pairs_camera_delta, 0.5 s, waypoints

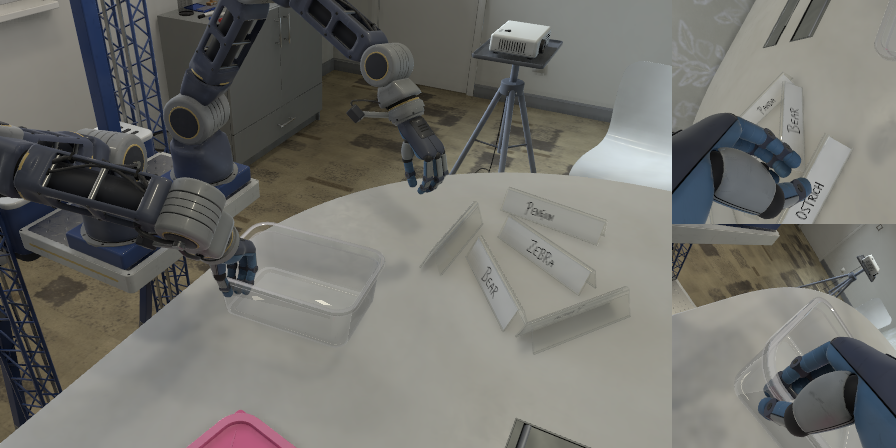R -164 99 939, -3 87 50, 33 -46 82, 0, tips 13 32 104, 18 45 105, 4 44 106, -11 42 102. L 147 -71 1070, 0 84 55, -64 -42 64, 11, tips 13 -28 103, 18 -51 105, 3 -53 105, -11 -53 102. Camera 663, 1 -84 -55

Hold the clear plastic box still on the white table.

R: position x=+0 y=+0 z=+0 rotation rx=+0.0 ry=+0.0 rz=+0.0 thumb thumb_x=-1 thumb_y=+12 thumb_z=-4 index index_x=-1 index_y=-6 index_z=-2 middle middle_x=+0 middle_y=-5 middle_z=-3 ring ring_x=+1 ring_y=-3 ring_z=-2 | L: position x=+49 y=+6 z=+25 rotation rx=-3.7 ry=-9.1 rz=-1.8 grip=+42 thumb thumb_x=+0 thumb_y=+23 thumb_z=+2 index index_x=+0 index_y=-22 index_z=+1 middle middle_x=+0 middle_y=-20 middle_z=+0 ring ring_x=+0 ring_y=-21 ring_z=+0
